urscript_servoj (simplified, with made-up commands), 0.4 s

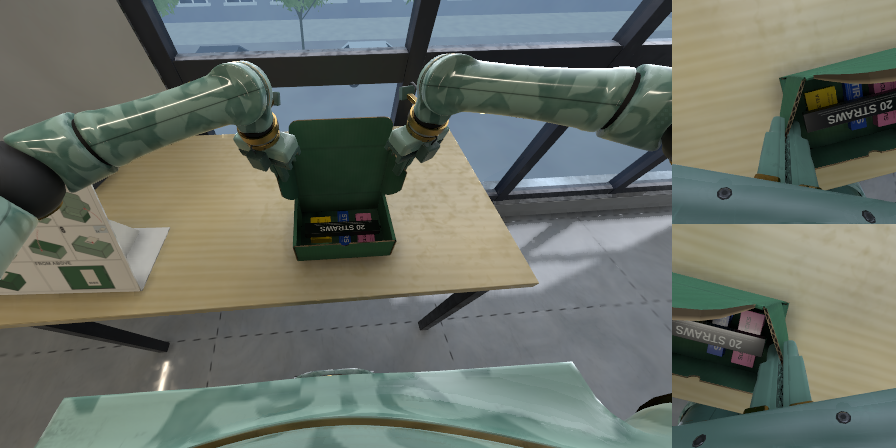R joints 99 39 -99 95 109 -85 54, 548 -178 983, 19 9 -98, 46 -89 1, 2. L joints 86 27 -81 92 104 -102 69, 543 94 983, 20 -9 -98, -45 -89 -1, 2. Torso joints 340. Base. Camera 137 -5 1365, 57 -3 -82, -6 -100 0
right: servoj([1.7294, 0.6805, -1.7307, 1.6566, 1.9086, -1.4884, 0.9489])
right: rq_move(250)
left: servoj([1.5045, 0.4741, -1.4202, 1.6065, 1.8201, -1.7735, 1.2033])
left: rq_move(251)
set_torso([0.340])
set_base([0.000, 0.000, 0.0000])

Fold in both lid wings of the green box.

right: servoj([1.8049, 0.5933, -1.8368, 1.7215, 1.8397, -1.4998, 1.6384])
right: rq_move(255)
left: servoj([1.5862, 0.3842, -1.5489, 1.6255, 1.7965, -1.8014, 1.8569])
left: rq_move(254)
set_base([0.000, 0.000, 0.0001])
